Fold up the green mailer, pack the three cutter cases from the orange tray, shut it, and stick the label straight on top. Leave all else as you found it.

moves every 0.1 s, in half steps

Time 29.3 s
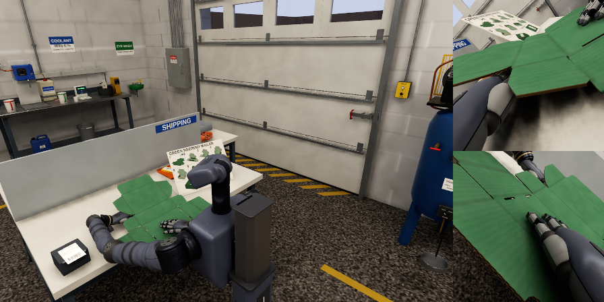C523 R430755546467593515415464537036t557603574i527648591m504659594r482650591l460625583e526746579 L363749566527590534443543430029t554396575i526356597m505347602r483355597l460379587e382712476

R500526504t499501500i500496505r499496506l501499501 L521456479494512506500
Rt498501500m500494508r499495507 L532462474496510502500t503500499
Rt501500500i500495506m500491511r499493508l501498503 L540476468498508500500t506501498e482510441
Rt501500500i500494507m500490512r499492510l501497504 L546488463t506501497
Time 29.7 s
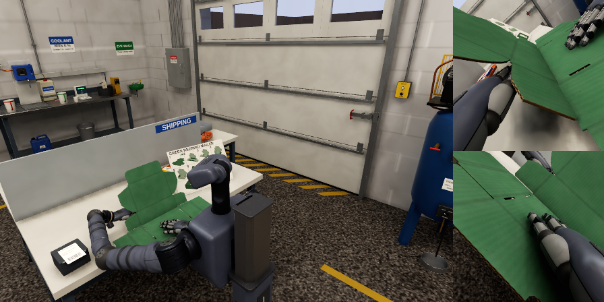C523 R430755546466593515415463537034t556604574i527647592m504659595r482650591l460625583e527746579 L369742560527592529438540433028t550395576i526356597m505347602r483355597l460378587e378712467

Rt499500500i500494508m500491511r499492510 L547500459t506500497
Rt499500500i499492509m500488514r499491510l500497503 L543508461t510502497
Rt499500501i499493508m500490511r499491509 L538516466t509502497
Ri499492509m500489512r499491509 L532524472t512503498
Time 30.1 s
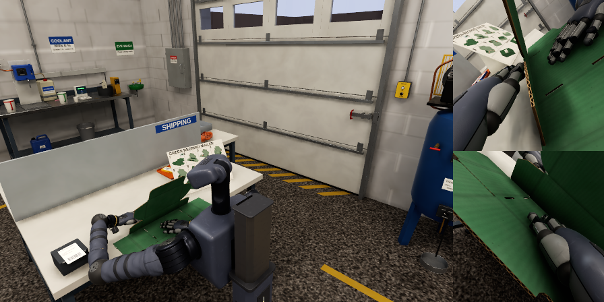C523 R429755546466593515415463537032t556604574i527645594m504656599r482646595l460622585e526746579 L378744552528592529438540433027t551394573i526356597m505347602r483355597l460378587e377717453

Rm500488512r500491509 L523522479t511504499
Ri499492509m500488512 L511514489t510504500
Rt501500500m500488512r500491509 Lt508503500
Ri499492509r500491509l501499501 Lt510504501
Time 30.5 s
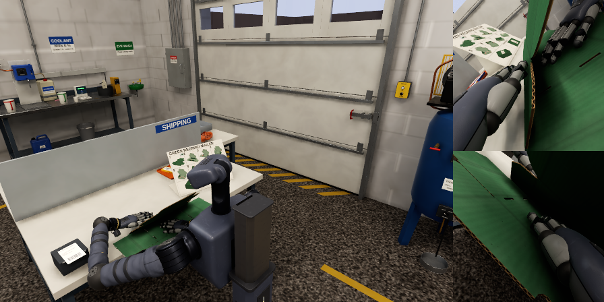C523 R429755546466593515415463537031t556604575i527644596m504655600r482645596l460622586e526746579 L380745550528591529438540433029t555395572i526356597m505347602r483355597l460378587e377719449

Rt499500500m500488512r500491510 Lt509504501
Ri499492509 L489498509t507504502
Ri499492508m500488513r500491510l501499501 L470484528
Rl500499501 L455478543t504503502
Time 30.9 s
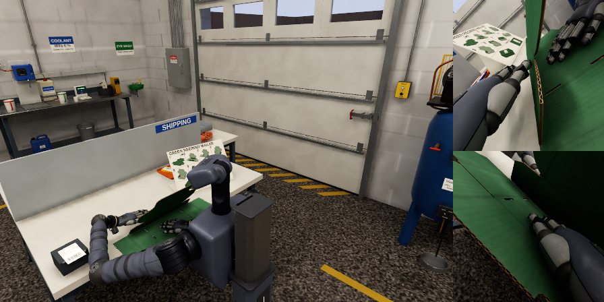C523 R429755546466593515415463537030t555604575i527644596m504655601r482645597l461621586e526746579 L376743554528591529438541433031t561398574i526356597m505347602r483355597l460378587e377718454

Rm500487513 L449488551e503466572
Ri499492508 L449504549t501501501
L455514541502498502500t499500501
Rm500487513l500501499 L451512517498492504500t498499500
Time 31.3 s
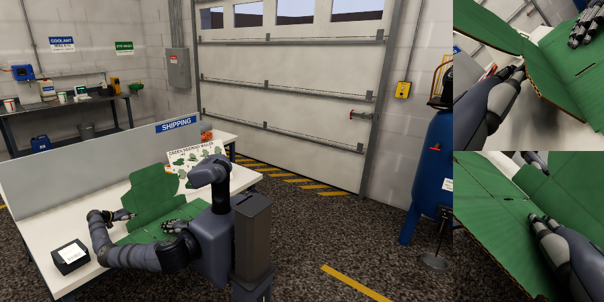C523 R429754546465593515415462536030t555604575i527643597m504654601r482645598l461621587e526746579 L366744563528591530438541433032t561399575i526356597m505347602r483355597l460378587e379712469

Ri499492508l500502499 L437498482492486507500t495498500
R502520500491500483500 L425484453487482511500t495498499
R500502498491502479500 L422476437487482511500
R496476498490504475500 L424470431489484509500t499499499
